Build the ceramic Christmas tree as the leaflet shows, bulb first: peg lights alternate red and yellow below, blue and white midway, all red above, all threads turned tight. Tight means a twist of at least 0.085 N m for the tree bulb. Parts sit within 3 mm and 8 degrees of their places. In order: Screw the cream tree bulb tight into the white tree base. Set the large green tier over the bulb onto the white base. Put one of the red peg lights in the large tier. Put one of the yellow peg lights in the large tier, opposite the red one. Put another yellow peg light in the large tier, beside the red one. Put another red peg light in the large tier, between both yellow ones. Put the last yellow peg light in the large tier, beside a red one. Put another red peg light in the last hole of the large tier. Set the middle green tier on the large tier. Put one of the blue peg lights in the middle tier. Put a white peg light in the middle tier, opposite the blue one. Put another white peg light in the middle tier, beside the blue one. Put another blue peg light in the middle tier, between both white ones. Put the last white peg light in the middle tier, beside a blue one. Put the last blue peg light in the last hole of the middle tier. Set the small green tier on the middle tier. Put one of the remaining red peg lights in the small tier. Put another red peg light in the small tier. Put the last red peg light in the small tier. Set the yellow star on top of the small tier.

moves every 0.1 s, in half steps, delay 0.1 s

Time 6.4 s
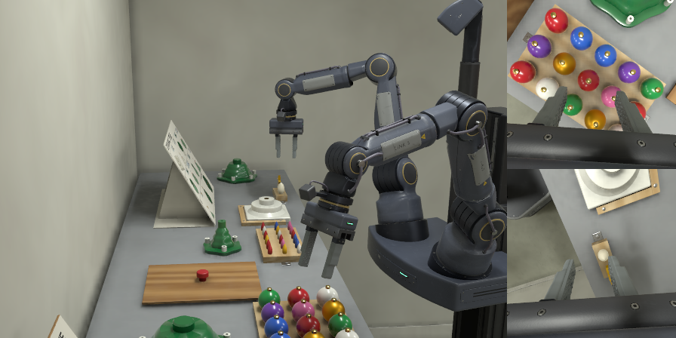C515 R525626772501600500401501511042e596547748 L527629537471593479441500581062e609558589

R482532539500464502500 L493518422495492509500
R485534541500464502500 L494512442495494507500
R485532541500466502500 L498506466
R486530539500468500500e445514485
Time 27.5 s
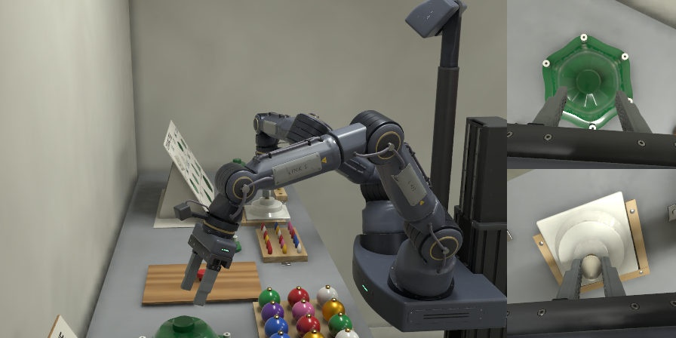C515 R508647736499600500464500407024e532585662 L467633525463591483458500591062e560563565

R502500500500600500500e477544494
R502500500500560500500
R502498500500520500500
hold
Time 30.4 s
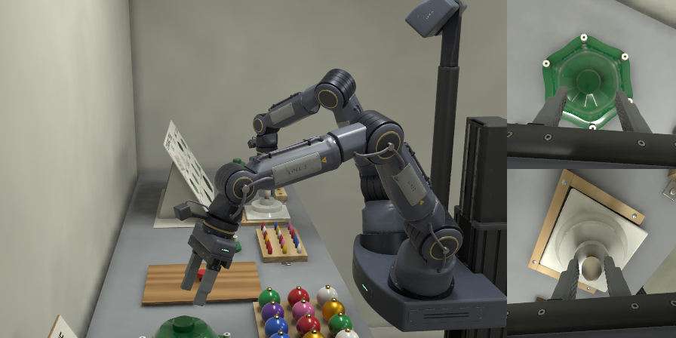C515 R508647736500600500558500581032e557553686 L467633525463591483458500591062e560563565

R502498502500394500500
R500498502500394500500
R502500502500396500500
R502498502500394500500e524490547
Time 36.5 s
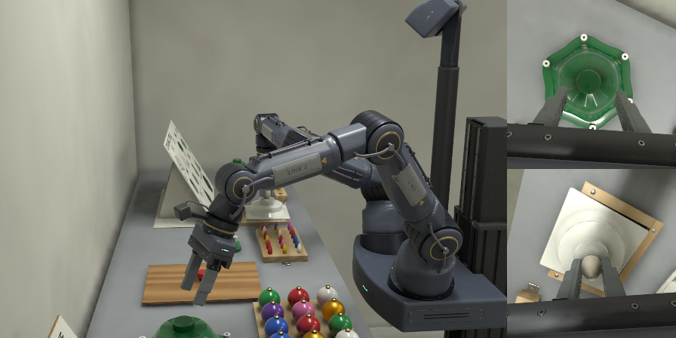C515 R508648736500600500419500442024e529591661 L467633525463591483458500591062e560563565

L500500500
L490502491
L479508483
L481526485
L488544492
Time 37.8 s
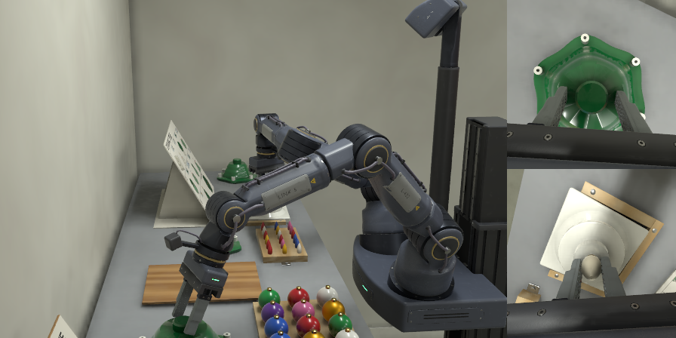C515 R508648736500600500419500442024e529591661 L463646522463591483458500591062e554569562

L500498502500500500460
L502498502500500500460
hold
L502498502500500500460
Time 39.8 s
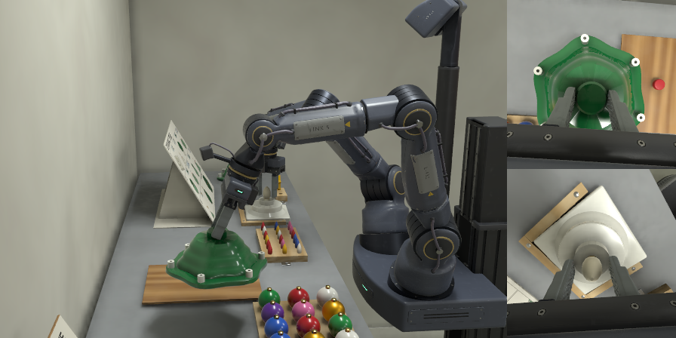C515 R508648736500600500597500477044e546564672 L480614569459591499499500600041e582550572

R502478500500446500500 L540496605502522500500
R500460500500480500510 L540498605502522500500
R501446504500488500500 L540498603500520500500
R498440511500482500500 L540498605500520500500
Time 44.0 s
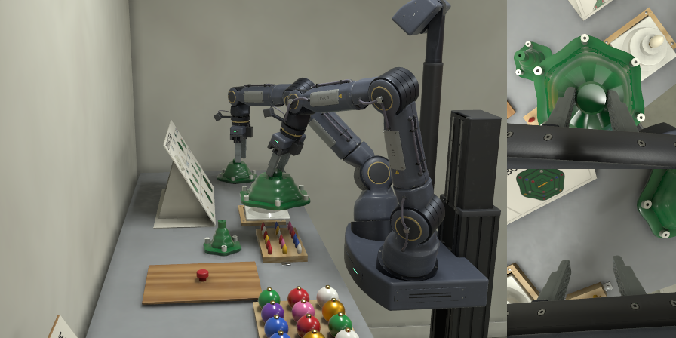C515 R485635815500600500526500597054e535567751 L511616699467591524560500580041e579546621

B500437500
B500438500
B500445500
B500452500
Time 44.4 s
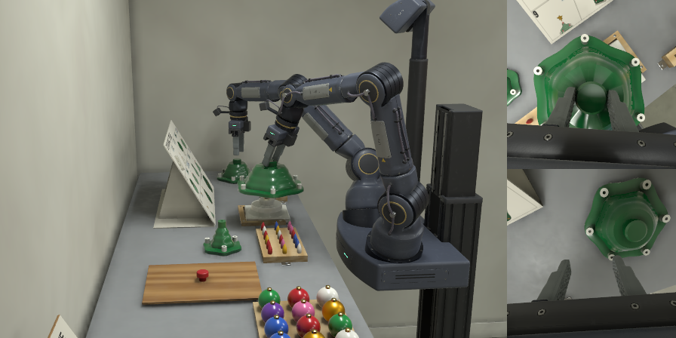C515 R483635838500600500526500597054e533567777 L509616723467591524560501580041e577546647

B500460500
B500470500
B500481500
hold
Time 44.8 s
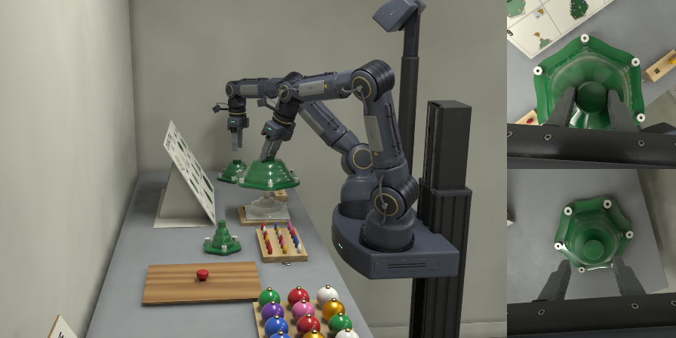C515 R482635852500600500526500597054e532567791 L508616736467591524560500580041e576546661

hold
L503498495 B500500500
L500510502
L499526506
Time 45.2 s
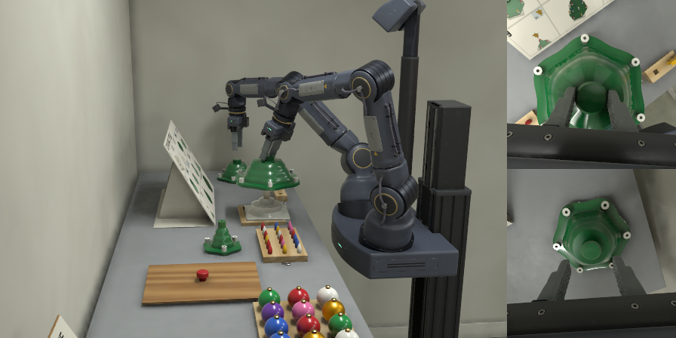C515 R482635852500600500526500597054e532567792 L508617736467591524560500580041e575546662

L500544502
L503554495
L503550495
L504536499
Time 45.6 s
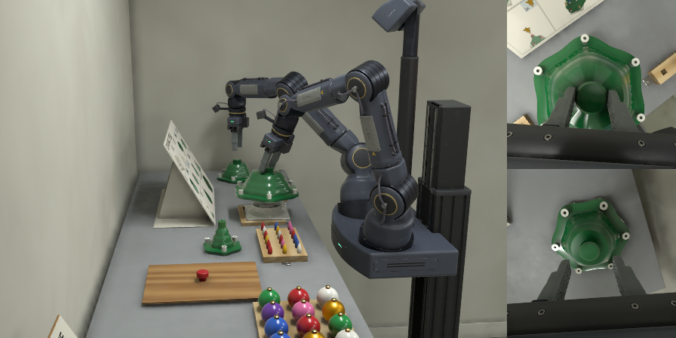C515 R482635852500600500526500597054e532567792 L508629736467591524560500580041e572547664

L504526499
L504520497
L504514497
L502506498
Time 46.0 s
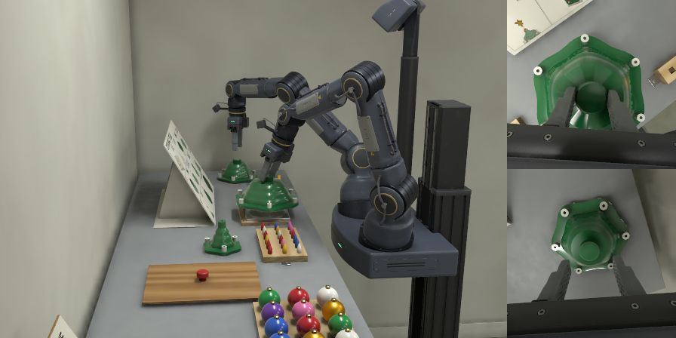C515 R482635852500600500526500597054e532567792 L508634736467591524560500580041e570547665

L502500498
hold
hold
L502500498500500500515
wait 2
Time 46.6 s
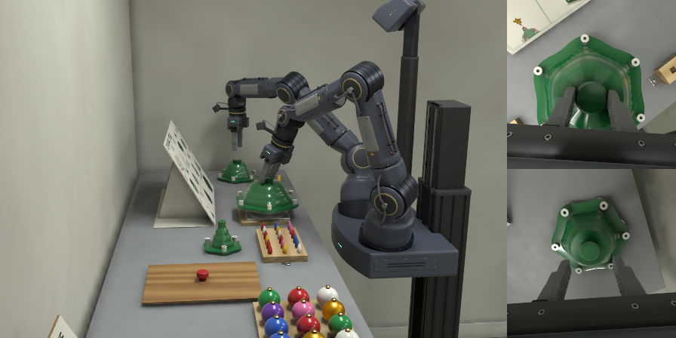C515 R482635852500600500526500597054e532567792 L508634736468591524560500580041e570547665

hold
hold
hold
L504490499
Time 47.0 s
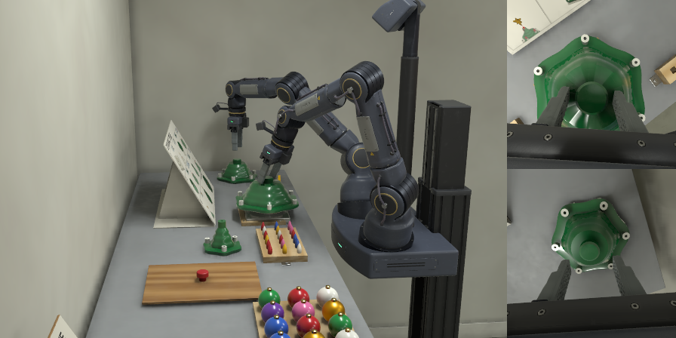C515 R482635852500600500526500597054e532568792 L508634736468591524560500580056e570547665

L504470499
L502460489500492498468
L499468472497478494500
L497486458495470493500
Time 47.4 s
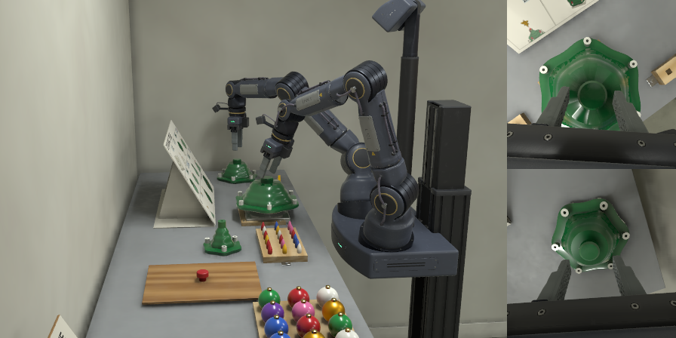C515 R482635852500600500526500597054e532568792 L508628734468592521553500585056e573547664

L498506450494466491500
L497518446494464489500
L497520446496466488500
L497522446496466488500
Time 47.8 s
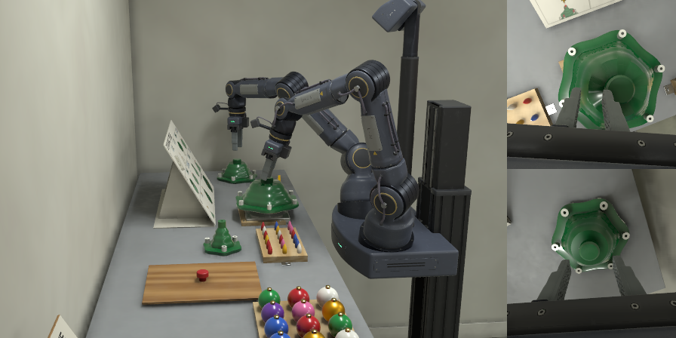C515 R482635852500600500526500597054e532568792 L506631723471595509529500596024e573546664

L499522447496466488500
L499522447498464488500
L500520449498464490500
L500520449500466490500
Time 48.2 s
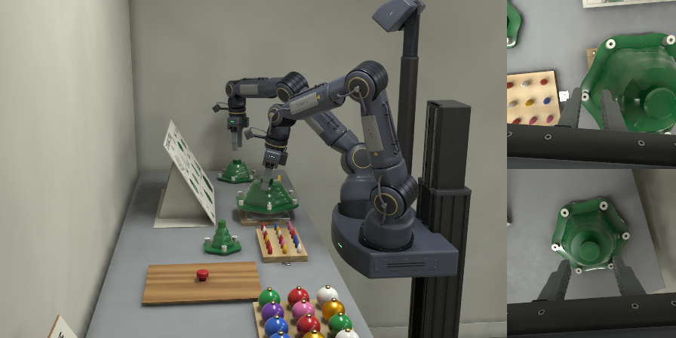C515 R482635852500600500526500597054e532568792 L506636711479598500503500600024e572547664

L500522449500466488500
L500522449500466488500
L500520451502466489500
L500522451504466489500
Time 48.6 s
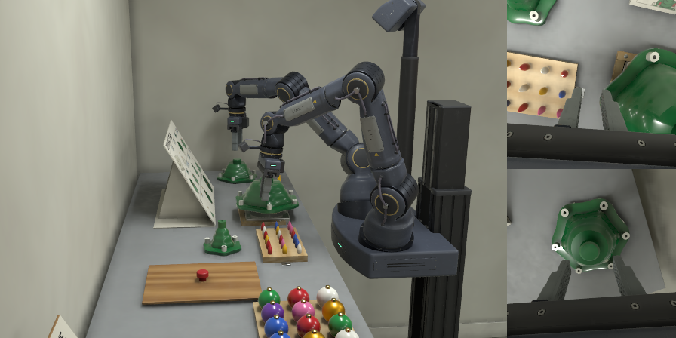C515 R482635852500600500526500597054e532568792 L505641701488599497476500597024e570548663

L500526453504466489500
L499530460504466489500
L500536465504464489500
L500540476505470493500
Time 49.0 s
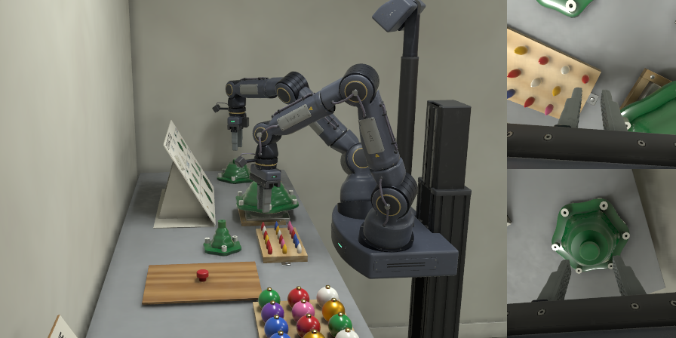C515 R482635852500600500526500597054e532567792 L505648692497600498451500587024e566549662

L502542486503480495500
L503542495502490498500
L504542499502496500500
L502532500
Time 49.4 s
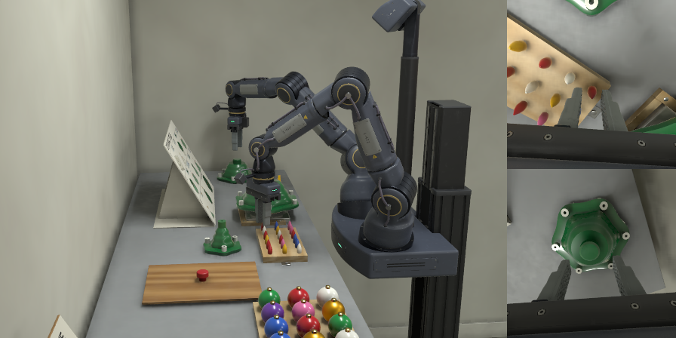C515 R482635852500600500526500597054e532567792 L505658690500600500443500582024e561551663

L502512498500500500500
hold
hold
hold
L502498500500500500483
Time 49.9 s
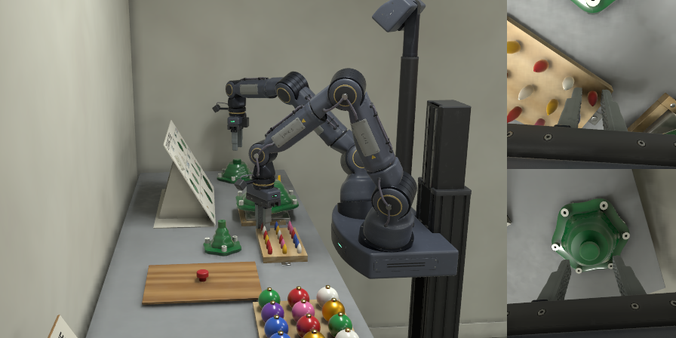C515 R482635852500600500526500597054e532567792 L505660690500600500443500582024e560552664

hold
hold
hold
hold
hold
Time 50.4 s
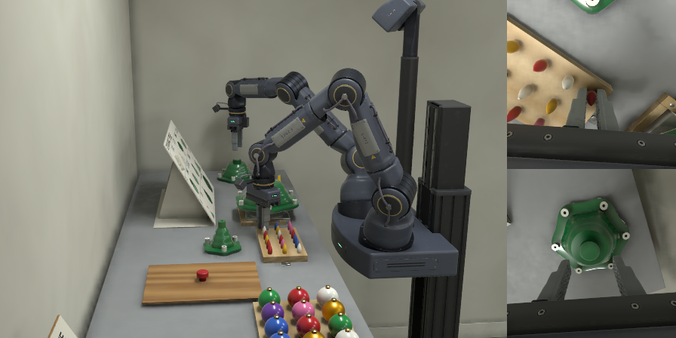C515 R482635852500600500526500597054e532567792 L505659690500600500443500582012e560552664

L502490498
L502474500
L496456511
L483442533
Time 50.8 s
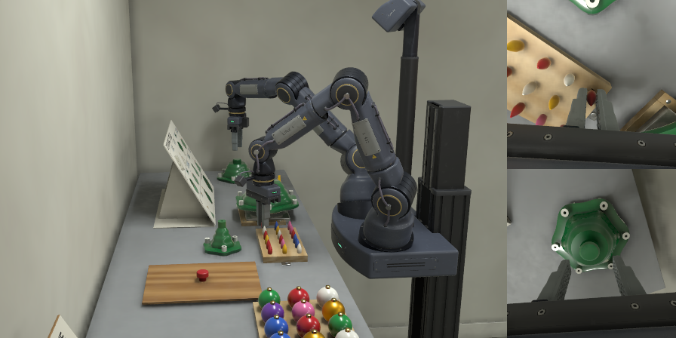C515 R482635852500600500526500597054e532567792 L504654691500600500443500582012e562551663

L472442553
L465450569
L462460575
L459462580
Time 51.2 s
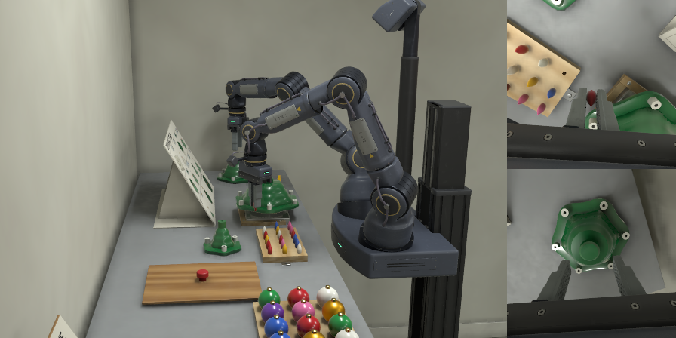C515 R482635852500600500526500597054e532567792 L496643706500600500443500582012e559552670

L460468578
L465476571
L474492553
L487514529
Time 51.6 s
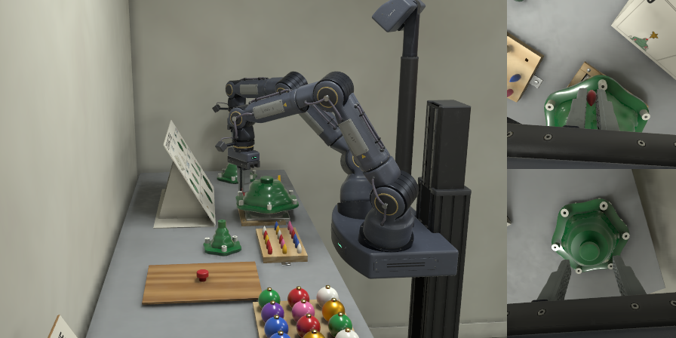C515 R482635852500600500526500597054e532567792 L489638721501600500443501582012e552556680

L493520509
L500510500
hold
hold
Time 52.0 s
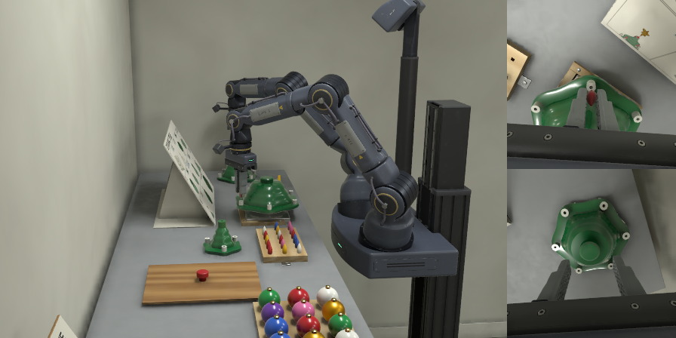C515 R482635852500600500526500597054e532567792 L488641722500600500443500582012e550557682

hold
L502506498
L499514496
L499514496
L502510498
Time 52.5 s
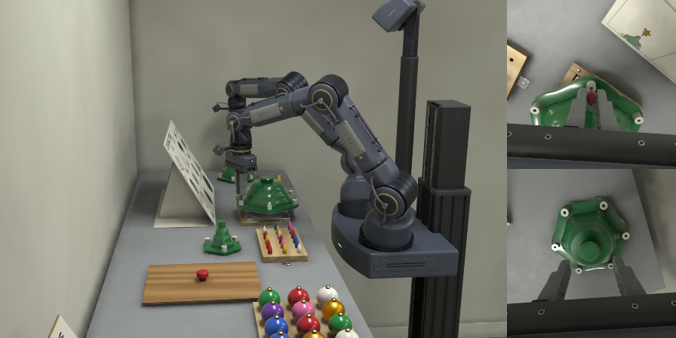C515 R482635852500600500526500597054e532567792 L487644722500600500443500582012e549558682

L504508497
L502508498
L502506498
hold
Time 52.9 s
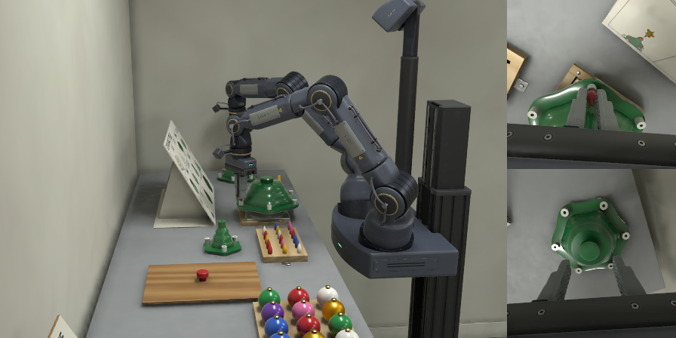C515 R482635852500600500526500597054e532567792 L488645722500600500443500582012e549558682

hold
hold
L502502500
L502504500500500500512
hold
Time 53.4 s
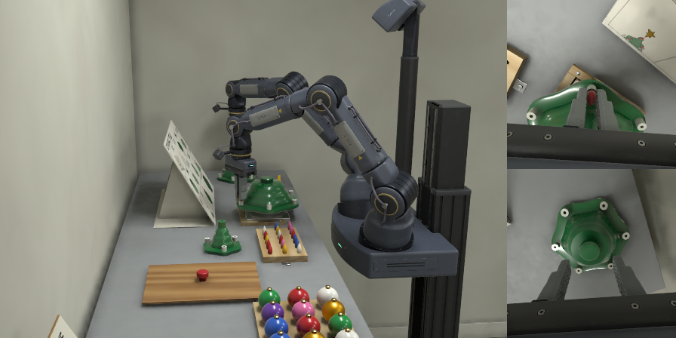C515 R482635852500600500526500597054e532567792 L488646722500600500443500582012e549558682

L502500498
hold
L504496497
L504480497
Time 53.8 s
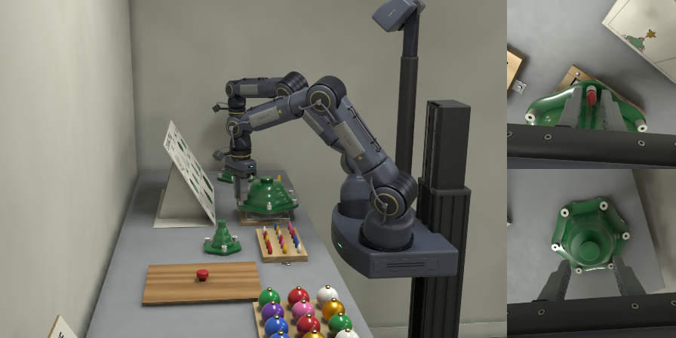C515 R482635852500600500526500597054e532567792 L488646722500600500443500582024e549558682

L504462497
L512456486
L523464468
L539484443
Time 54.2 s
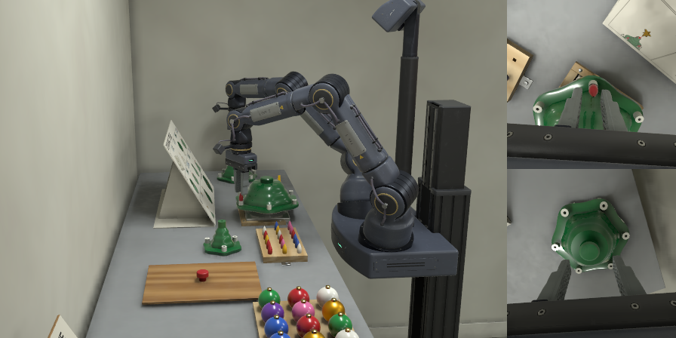C515 R482635852500600500526500597054e532567792 L489639720500600500443500582024e553555679

L552508424
L559518417
L561520415
L561520417
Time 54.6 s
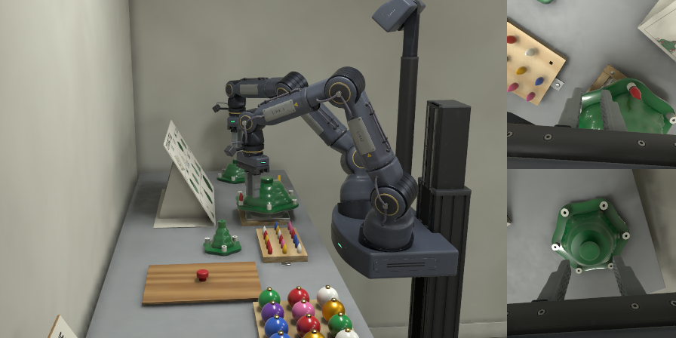C515 R482635852500600500526500597054e532567792 L500641704500600500443500582024e564549666

L561520417500500500500
L557530419
L549542431
L531550456
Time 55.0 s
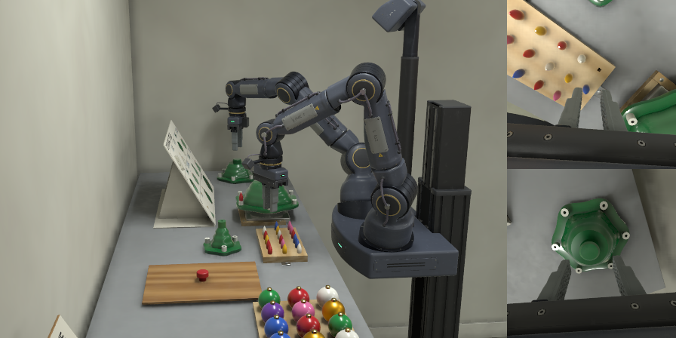C515 R482635852500600500526500597054e532568792 L512647686500600500443499582024e574547657

L513550484
L505548495
L504540497
L502520498
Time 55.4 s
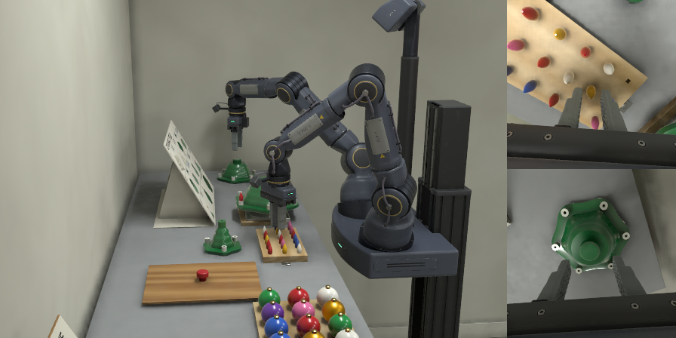C515 R482635852500600500526500597054e532568792 L515658682500600500443500582024e569549658

hold
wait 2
L502500500500500500484
hold
hold
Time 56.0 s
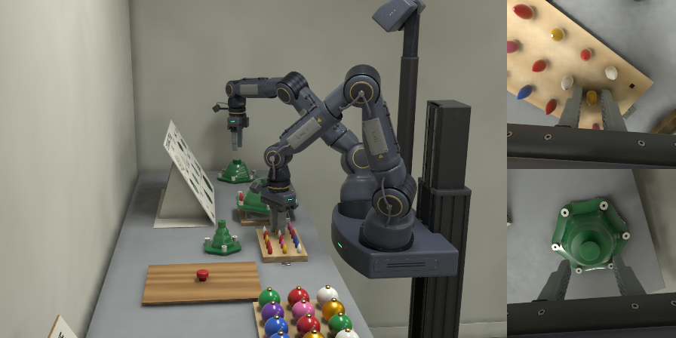C515 R482635852500600500526500597054e532567792 L515660682500600500443500582024e569549658

hold
hold
hold
L502488500
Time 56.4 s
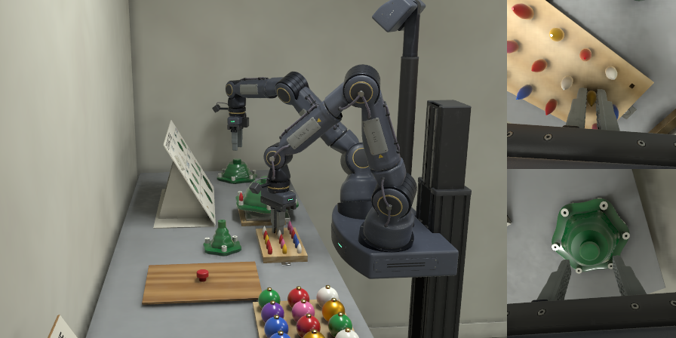C515 R482635852500600500526500597054e532568792 L515660682500600500443500582012e569549658

L502472500
L504452510
L507434527
L512434549
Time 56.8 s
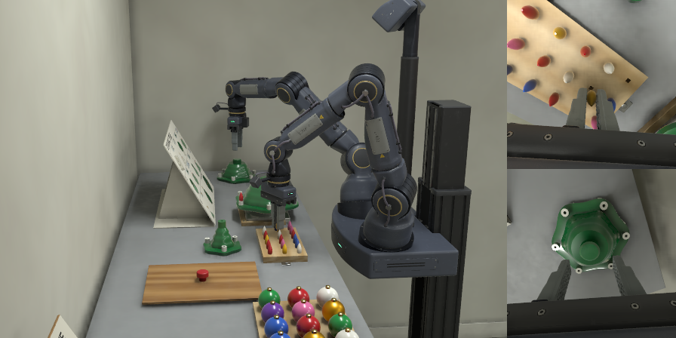C515 R482635852500600500526500597054e532567792 L516652684500600500443500582012e574547657

L516444572
L518460584
L519470592
L520478594
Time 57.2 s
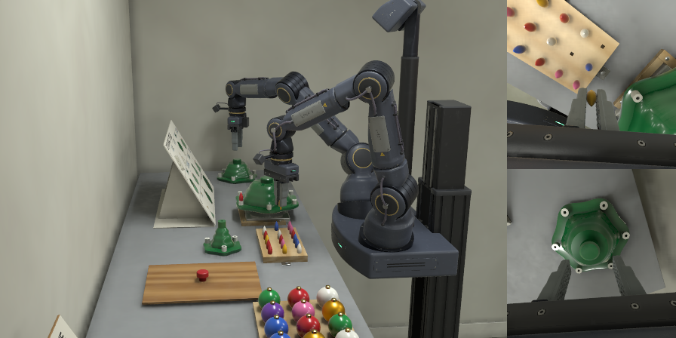C515 R482635852500600500526500597054e532568792 L519641700500600500443500582012e576546661

L522482598
L522486596
L522486596
L520486598
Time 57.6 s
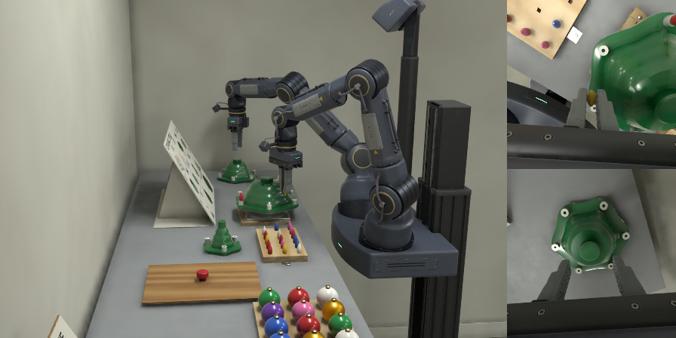C515 R482635852500600500526500597054e532568792 L523637722500600499443501582012e572546672

L520488598
L519496592
L520508586
L517520562
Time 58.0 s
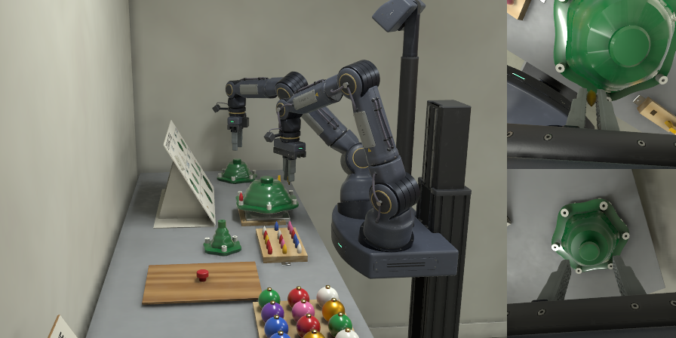C515 R482635852500600500526500597054e532567792 L527636743500600500443501582012e569548685

L509530531
L501526508
L502512500
hold
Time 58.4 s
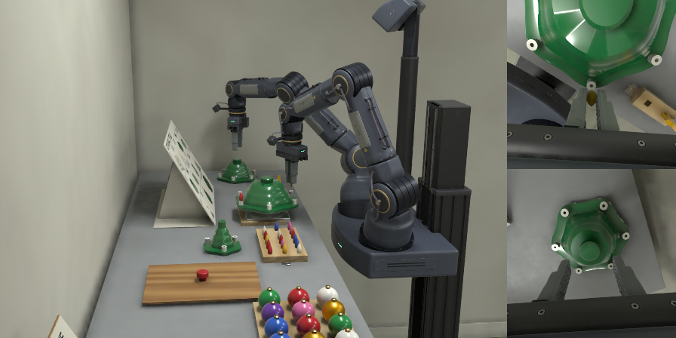C515 R482635852500600500526500597054e532567791 L529641750500600500443500582012e567550689

L502498498
hold
L501502496
L501508496
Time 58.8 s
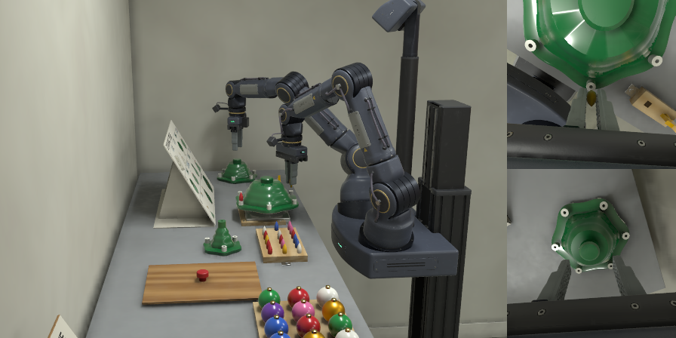C515 R482635852500600500526500597054e532567792 L529642749500600500443500582012e567550689

L501512496
L502512498
L502510498
L502510498
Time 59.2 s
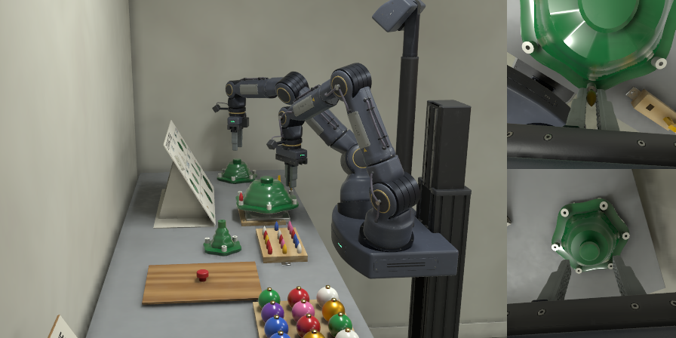C515 R482635852500600500526500597054e532567792 L529644749500600500443500582012e566550690

L502506498
hold
hold
L502502498
L502506498500500502512
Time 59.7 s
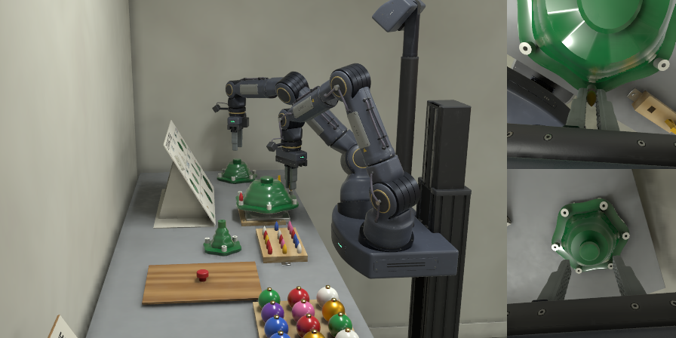C515 R482635852500600500526500597054e532567792 L529646749500600500443500582012e566550690

hold
L502500500500500500500
hold
L502496498
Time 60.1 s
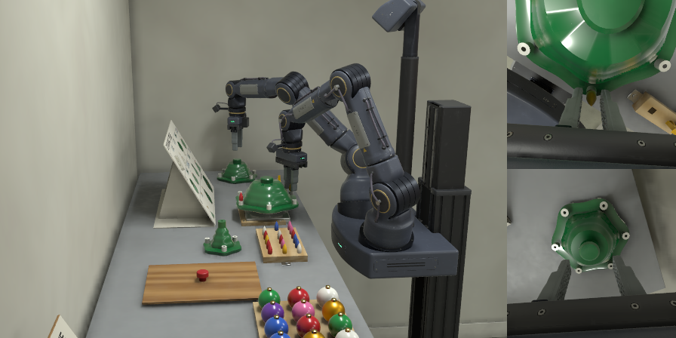C515 R482635852500600500526500597054e532567792 L529646749500600500443500582024e566551690

L502480498
L501462496
L500440488500504500500
L497430470500510500500
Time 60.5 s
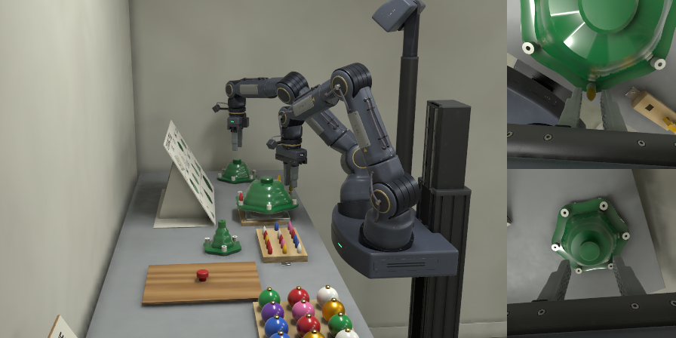C515 R482635852500600500526500597054e532567792 L528641749500600500443500582024e568549687

L488444441500514500500
L482470416500514500500
L478492404500514500500
L478506404500516500500
